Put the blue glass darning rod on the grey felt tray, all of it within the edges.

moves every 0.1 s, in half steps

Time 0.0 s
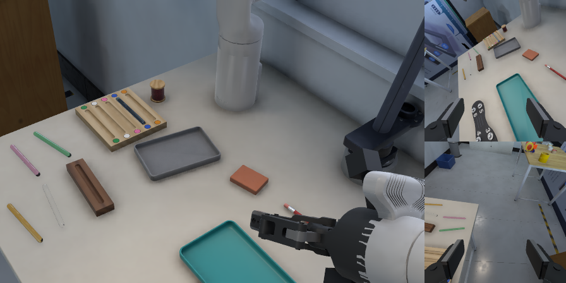C541 R420607493438560450432489572085e507498499 L525619350450555567586543529085e633563259

hold
L492500513498500498500
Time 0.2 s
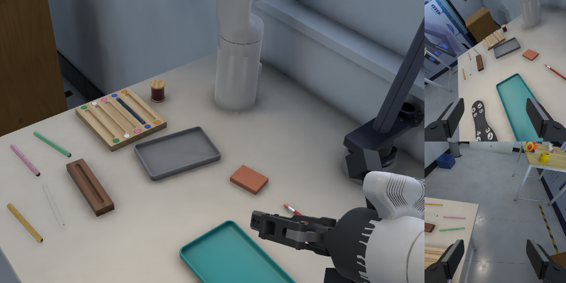C541 R420607493438560450432489572085e507498499 L525619350450555567586543529085e633563259

R500500500 L482500534496498496500
L471502561495498491500
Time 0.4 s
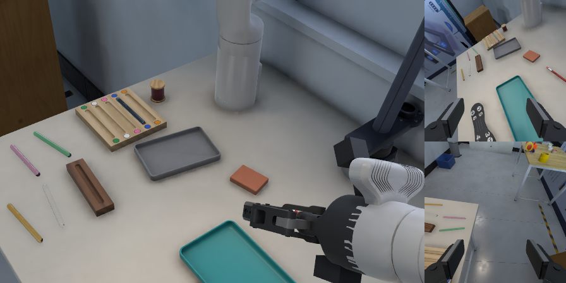C541 R420607493438561451432489572085e507498499 L522619355451557566586541529085e629559260

L461504580491496489500
L456504592488494485500
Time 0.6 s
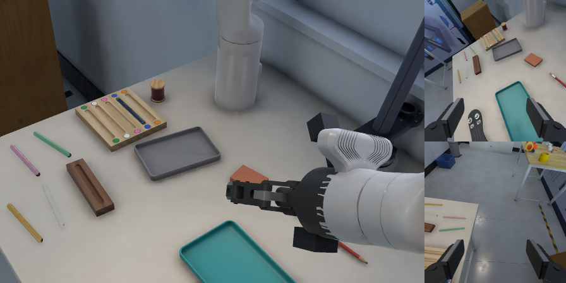C541 R420607493438561451432489572085e507498499 L517619364453562563588537529085e617548266

L453504593486494482500
L454504589484494482500
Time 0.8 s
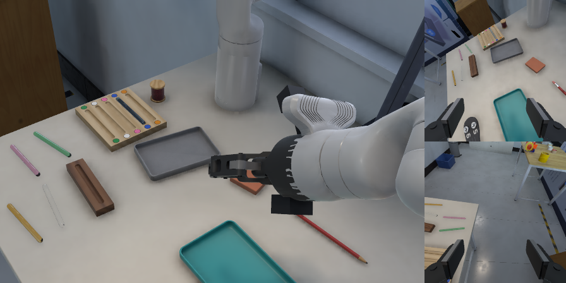C541 R420607493438561451432489572085e507498499 L512620374457569559590532529085e603534277

L456504586484492482500
L458504584486492484500
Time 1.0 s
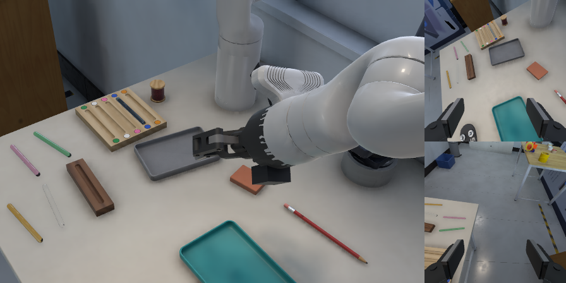C541 R420607493438561451432489572085e507498499 L507621384460575553592528529085e592524291

L461504580486492484500
L461504578486490484497
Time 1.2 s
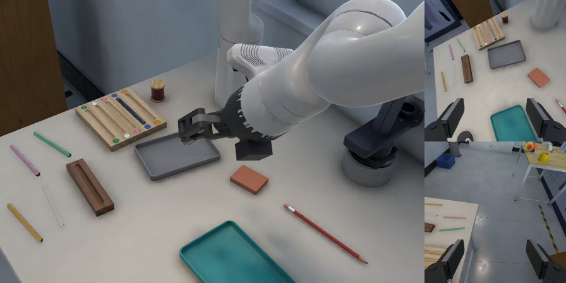C541 R420607493438561451432489572085e507498499 L503622393464580549592523531085e583518304

L459504578485490486500
L459506578487490487492
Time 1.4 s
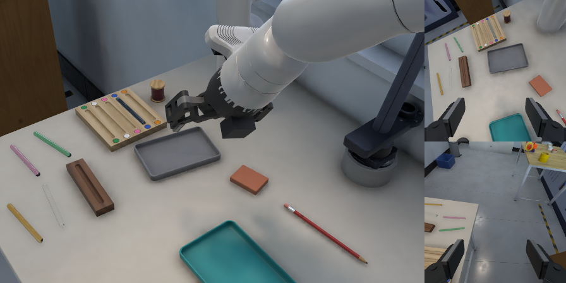C541 R420607493438561451432489572085e507498499 L498623401467584543592519533078e576515317

L456508584489490487500
L454510589491488489494
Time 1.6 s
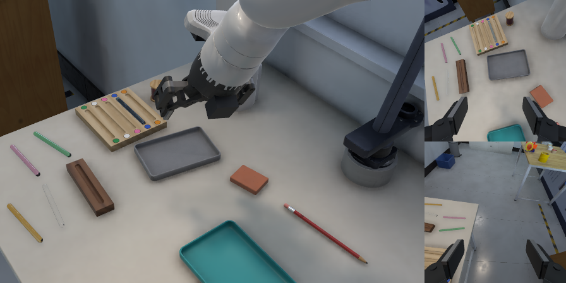C541 R420607493438561451432489572085e507498499 L493624410470587540592515536074e569515328

L454514591497488492500
L454516591501486494493
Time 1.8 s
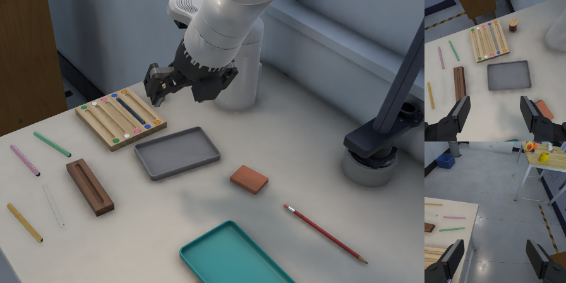C541 R420607493438561451432489572085e507498499 L488625420471588538591512540068e562517338

L452522589503486494500
L451522595504486496494
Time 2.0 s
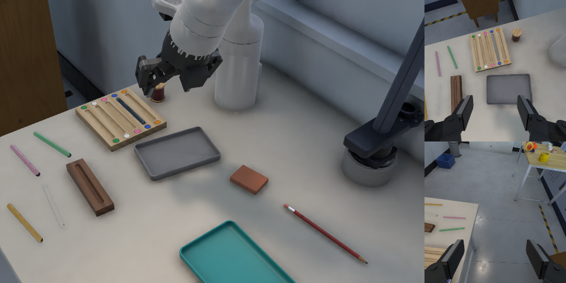C541 R420607493438561451432489572085e507498499 L483627431471588538589510545060e556521347

L452528589502486496500
L454532591504486496495
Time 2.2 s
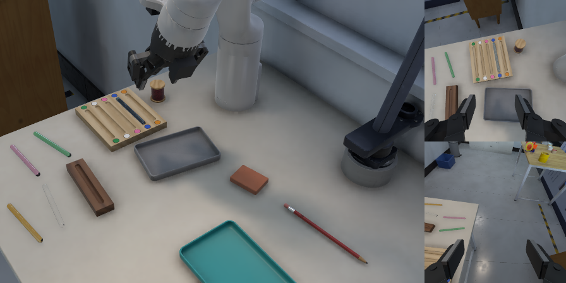C541 R420607493438561451432489572085e507498499 L478630441471588537586507550054e550525356

L452540585505484494500
L455548581505484494500
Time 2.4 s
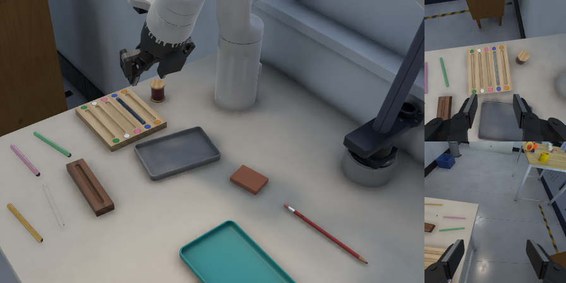C541 R420607493438561451432489572085e507498499 L472635450471588537583504555052e545531365

L460552570504486496500
L468554555504488496500
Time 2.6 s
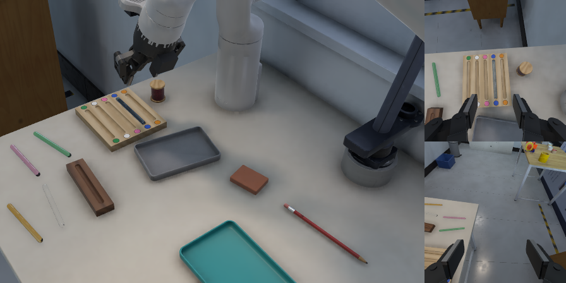C541 R420607493438561451432489572085e507498499 L468640457471588537581501559052e541537373

L476548536502490498500
L485538523502494500497
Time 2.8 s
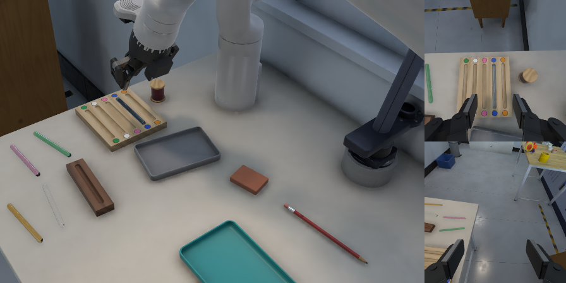C541 R420607493438561451432489572085e507498499 L466645461471588537579500561052e538542377

L492524513
hold
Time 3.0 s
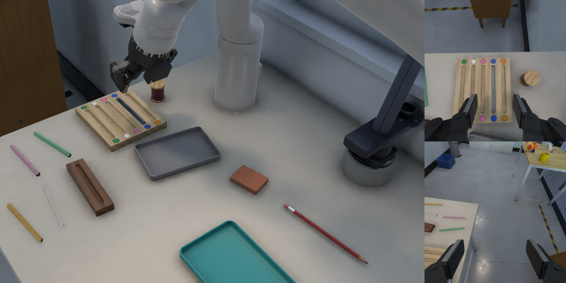C541 R420607493438561450432489572085e507498499 L466647462471588537579500562052e537544379

L498500500
hold
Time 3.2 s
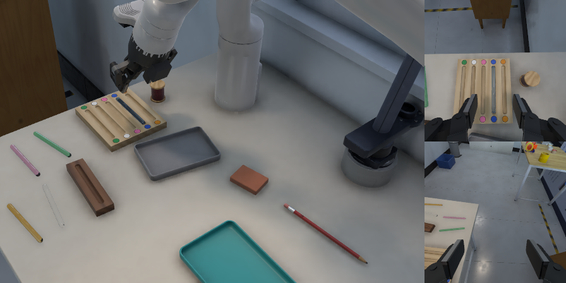C541 R420607493438561450432489572085e507498499 L465647462470588537579500562050e537544379

hold
hold
hold
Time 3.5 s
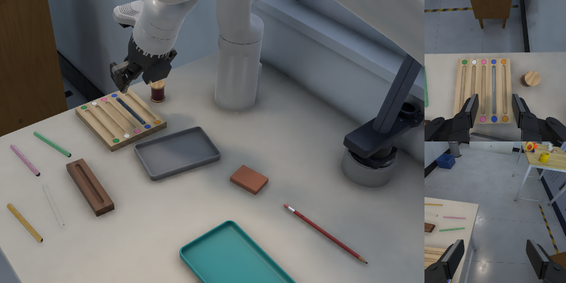C541 R420607493438560450432489572085e507498499 L465647462470588537578500562049e537544379

L491520509500500500485
L480540518500498500473
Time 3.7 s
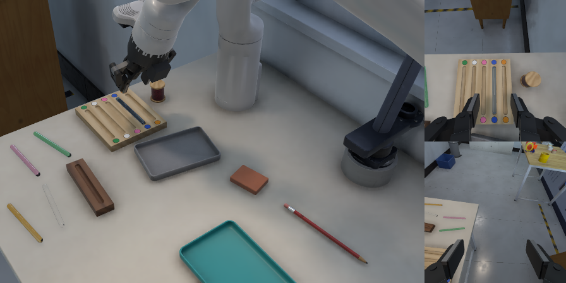C541 R420607493438560450432489572085e507498499 L464648462470588537578501562038e537545380

L482558520
L482554518
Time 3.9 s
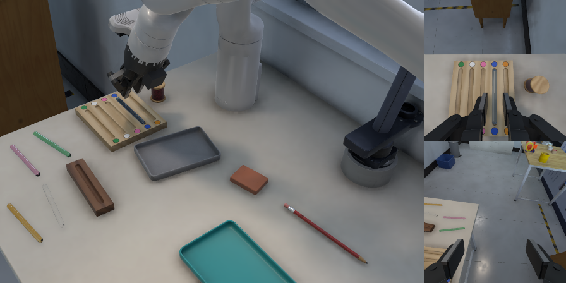C541 R420607493438561450432489572085e507498499 L463653464470588537578500563022e534551383

L487548511500500500500
L495540506
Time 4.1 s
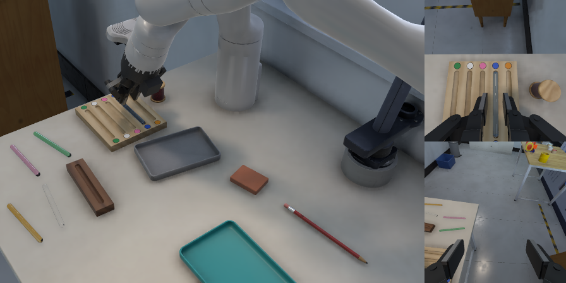C541 R420607493438561450432489572085e507498499 L461659466470588537578500563022e532555384

L498526504
L500516500
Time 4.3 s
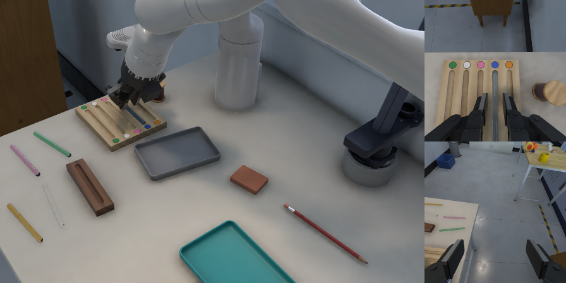C541 R420607493438561450432489572085e507498499 L461663466471588537578500562022e532557385

L500512498
L500510498
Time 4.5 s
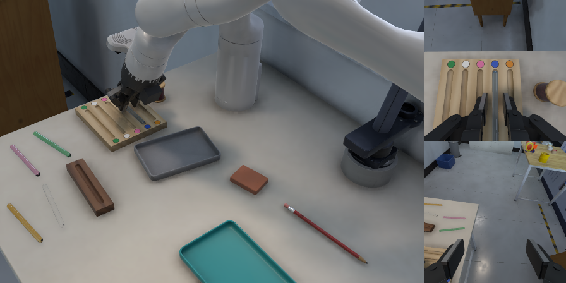C541 R420607493438561450432489572085e507498499 L460664466470588537578500562022e531558385

hold
L500508498500500500490
L500508498500500500490
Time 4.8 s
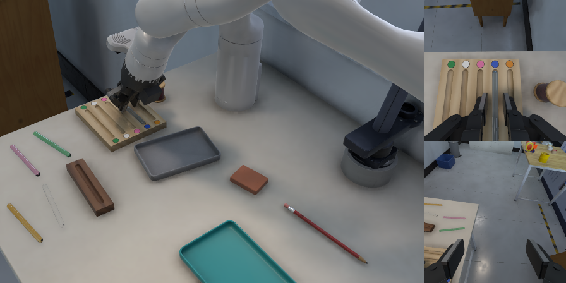C541 R420607493438560450432489572085e507498499 L460664466470588537578500562022e531558385

L500508498500500500490
L500508498498500500481
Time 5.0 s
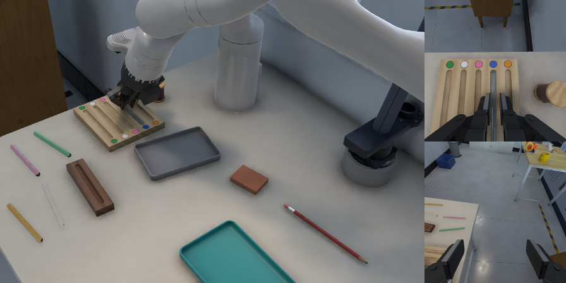C541 R420607493438560450432489572085e507498499 L460664466470588538578500562012e531557385

hold
hold
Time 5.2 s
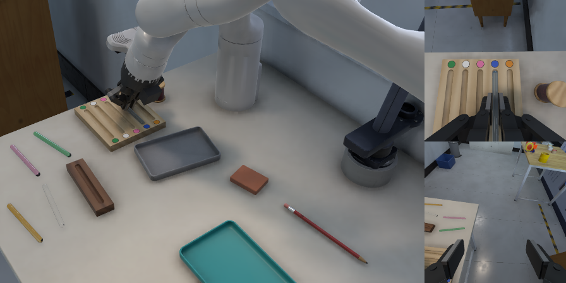C541 R420607493438560450432489572085e507498499 L460664466470588537578501562008e532557385

L502508498500500498500
hold
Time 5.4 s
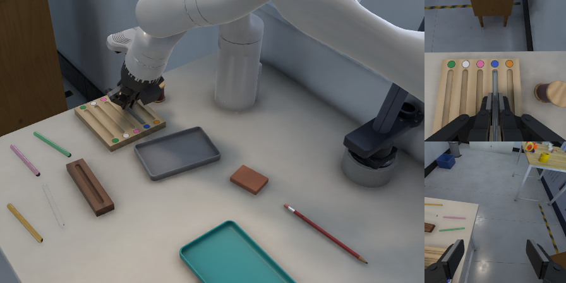C541 R420607493438561450432489572085e507498499 L460664466470588537578500562007e531558385

hold
hold
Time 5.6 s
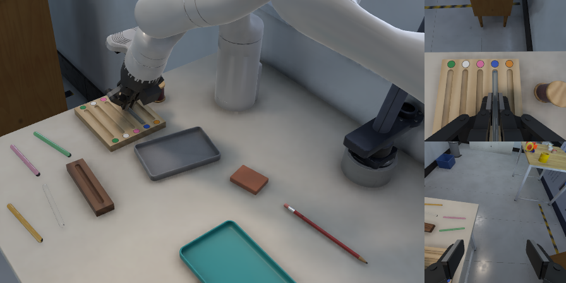C541 R420607493438560450432489572085e507498499 L460664466470588537578500562007e531558385

L502496498
L504480498
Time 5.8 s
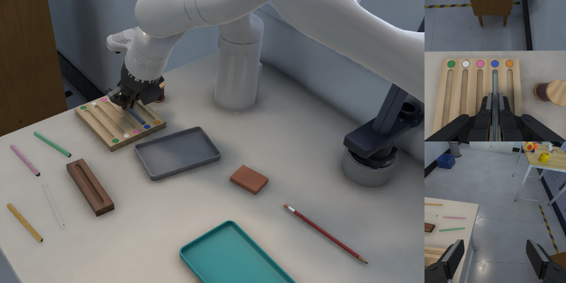C541 R420607493438561450432489572085e507498499 L461664466471588537578500562007e531558385

L505462494500494500500
L507448489502486500500
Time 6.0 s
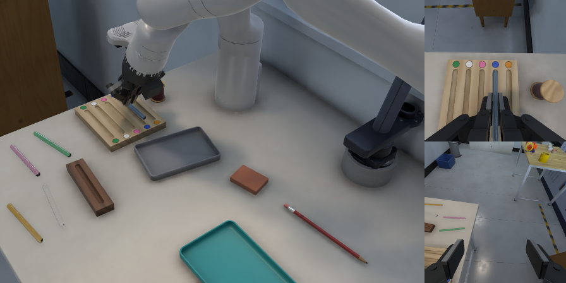C541 R420607493438560450432489572085e507498499 L461659465469588537576500565007e533554385

L518454480504476498500
L527468471504470496500
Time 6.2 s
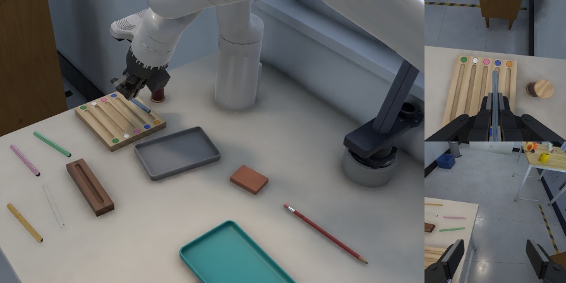C541 R420607493438560450432489572085e507498499 L464654463466587535569498573007e537548384

L532476461506468497500
L533480457506466497500
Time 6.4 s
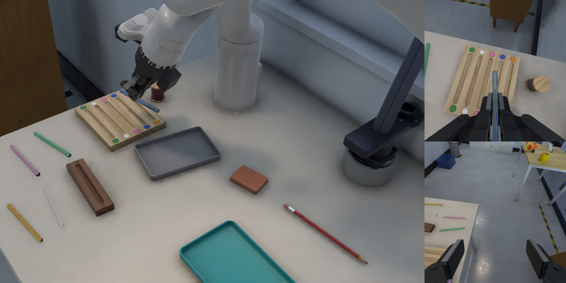C541 R420607493438560450432489572085e507498499 L466652459464587533562496579007e542541385

L537488454504466496500
L541494454504468496500
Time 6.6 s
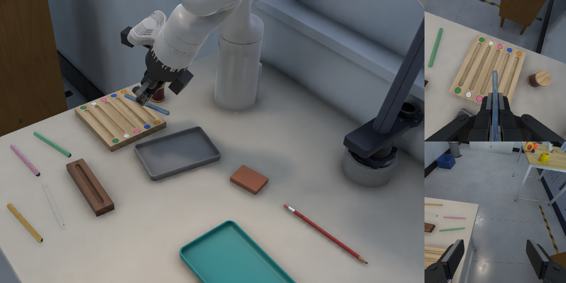C541 R420607493438560450432489572085e507498499 L472651453460587530548492587007e547534386

L540500452504468496500
L540506452504466496500
